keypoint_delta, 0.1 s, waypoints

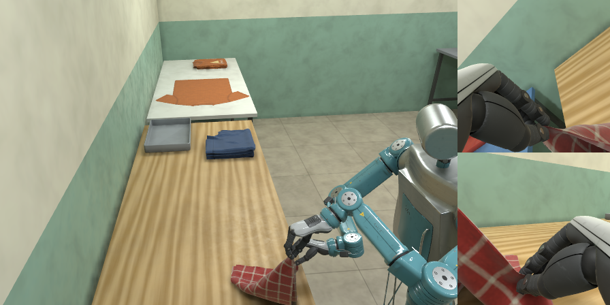R 205 967 1000, -71 60 -36, -66 -40 64, 0, tips 15 39 126, 21 53 126, 4 52 126. L 170 769 836, -30 95 -9, 91 31 27, 0, tips 14 -40 124, 22 -53 126, 4 -52 126. Base. Camera 1018, -1 46 89, 100 2 0

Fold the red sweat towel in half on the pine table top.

R485478510513511498505507501t501517494i499489496m500495497 L490488505t502487495i497511495m500505497 B500500500
